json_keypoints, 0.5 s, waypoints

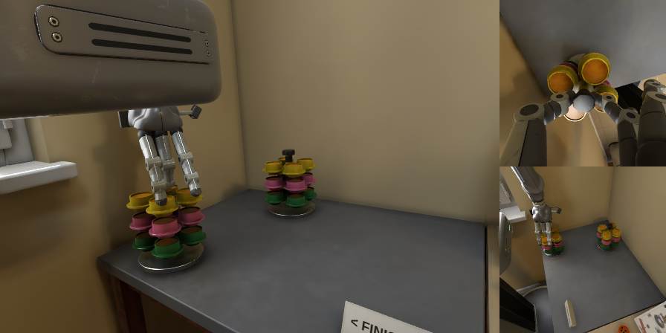R 300 242 173, 0 0 -100, -37 -93 0, 20, tips 0 -23 175, 30 108 170, 0 20 177, -30 94 176. Camera -59 -277 324, 76 61 -22, 61 -79 -8
{"arm": {"points": [300.4, 242.5, 292.6, 307.9, 261.2, 172.6, 293.1, 223.8, 172.6], "thumb": [0.0, -23.3, 174.9], "index": [30.3, 108.0, 170.3], "middle": [0.0, 20.3, 177.4], "ring": [-30.3, 94.3, 176.2]}}

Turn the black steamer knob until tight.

{"arm": {"points": [301.6, 242.2, 288.4, 306.1, 253.1, 168.4, 297.3, 230.6, 168.5], "thumb": [0.0, -20.2, 173.8], "index": [30.3, 108.6, 170.1], "middle": [0.0, 15.0, 175.8], "ring": [-30.3, 94.1, 176.2]}}
